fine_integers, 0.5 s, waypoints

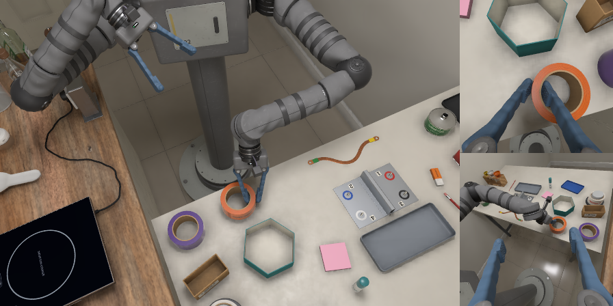R 348 -67 413, 47 61 -64, 75 -66 -7, 124. L 580 96 52, 49 -4 -87, -8 -100 0, 17. Camera 1026 42 1115, -50 0 -87, 12 99 -7
34771,-6722,41265,-23170,-10115,-10403,12400,58049,9573,5163,30201,-1231,7919,1690

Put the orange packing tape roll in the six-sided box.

34758,-6721,41268,-23170,-10115,-10404,12400,61881,11031,14061,30190,-1172,7926,0
